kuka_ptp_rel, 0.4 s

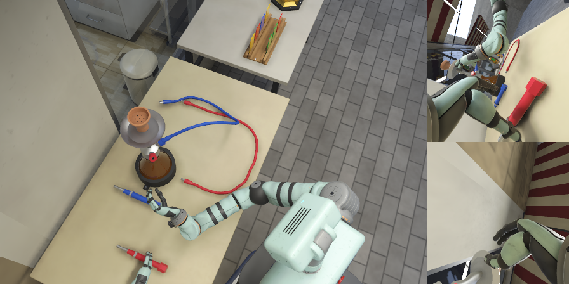R joints 63 -1 -69 59 -58 -89 91, 591 109 1000, 92 -34 21, 6 64 77, 30, tips 13 18 104, 18 61 105, 4 61 106. L joints 7 36 13 102 112 -80 -57, 466 311 835, 47 -25 -85, -27 87 -41, 81, tips 13 10 103, 18 -89 104, 3 -90 105. Torso joints 224. Base. Camera 137 306 2260, 30 -35 -89, -75 -66 0

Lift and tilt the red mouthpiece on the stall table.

R: PTP_REL {A1 1.71, A2 0.90, A3 -9.86, A4 -1.73, A5 -4.28, A6 3.47, A7 12.84}
R: GRIP(30.3)
L: PTP_REL {A1 -0.03, A2 -0.14, A3 -0.07, A4 -0.15, A5 -0.11, A6 0.01, A7 -0.17}
SET_torso({t1 1.2})
